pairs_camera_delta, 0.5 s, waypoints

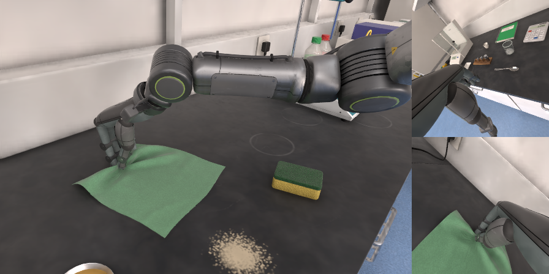R -186 53 646, -9 86 50, -88 -31 37, 0, tips 16 51 148, 23 64 150, 2 59 150, -15 58 145, -33 60 130. L -281 371 -249, -6 87 48, 100 2 8, 114, tips 18 13 147, 25 -124 148, 5 -124 149, -15 -125 145, -33 -123 122. Camera 391, 6 -87 -49

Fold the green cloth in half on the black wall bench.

R: position x=+15 y=-7 z=-11 rotation rx=+9.2 ry=-7.5 rz=+15.2 thumb thumb_x=+7 thumb_y=+36 thumb_z=-18 index index_x=+1 index_y=-23 index_z=-10 middle middle_x=+3 middle_y=-12 middle_z=-6 ring ring_x=+0 ring_y=+0 ring_z=+0 little little_x=+0 little_y=+0 little_z=+0 | L: position x=+1 y=+0 z=-1 rotation rx=+0.0 ry=-0.1 rz=+0.1
